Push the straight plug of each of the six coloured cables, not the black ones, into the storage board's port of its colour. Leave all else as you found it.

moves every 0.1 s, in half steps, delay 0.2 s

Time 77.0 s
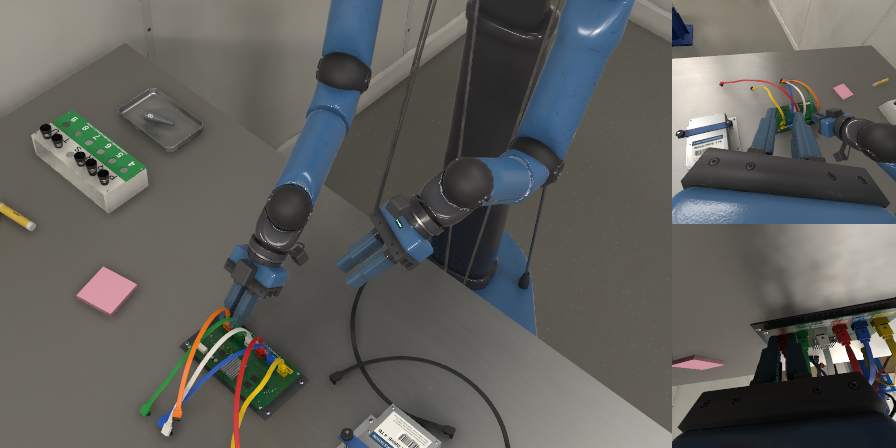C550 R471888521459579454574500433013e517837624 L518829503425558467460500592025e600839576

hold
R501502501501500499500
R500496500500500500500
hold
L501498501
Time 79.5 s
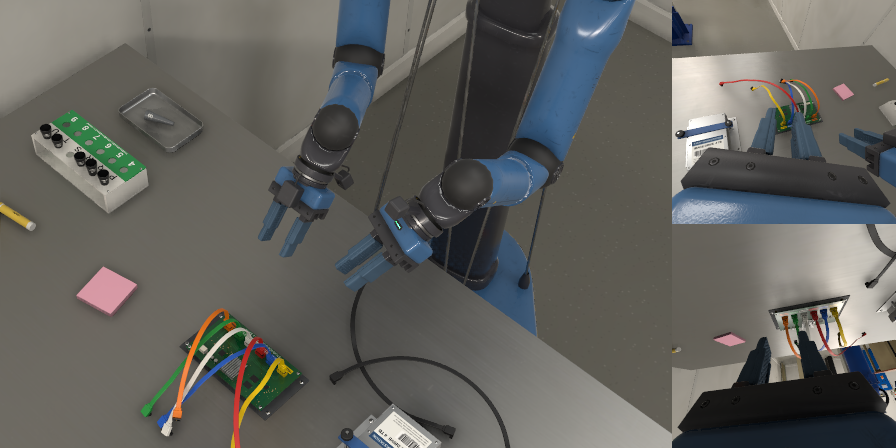C550 R489861542459579455574500433040e525843642 L517829503425558467460500592025e600839576

hold
L500500500
hold
hold
hold
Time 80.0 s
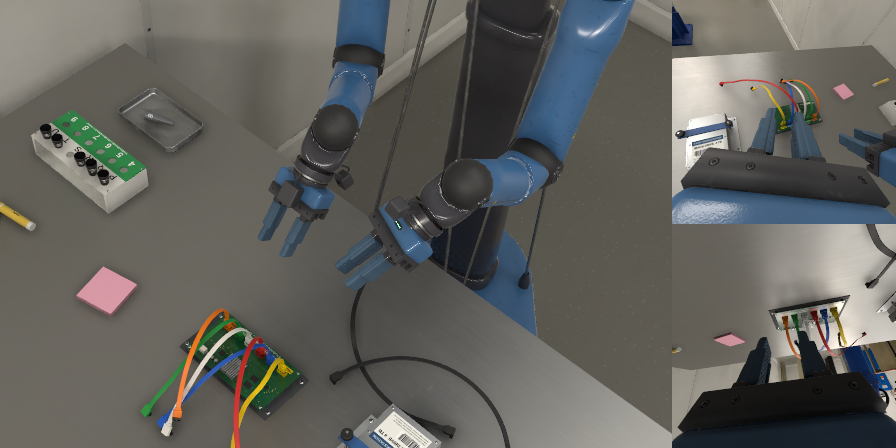C550 R489861542459579455574500433040e525843642 L517829503425558467460500592025e600839576

hold
hold
hold
hold
hold
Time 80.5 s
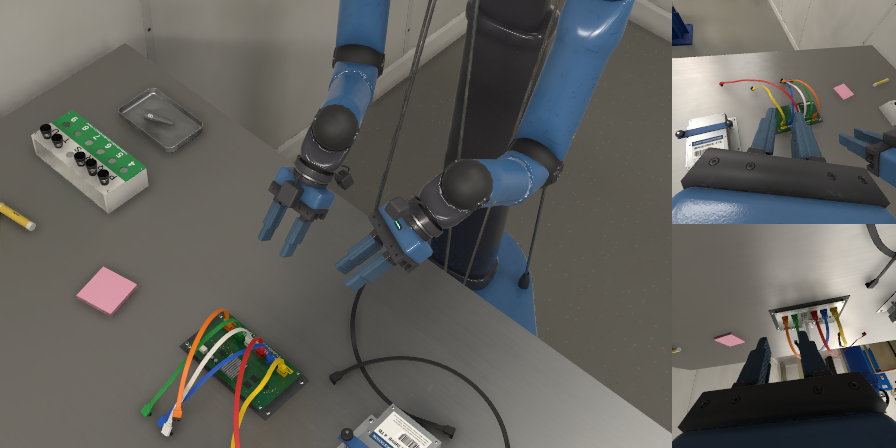C550 R489861542459579455574500433040e525843642 L517829503425558467460500592025e600839576

done
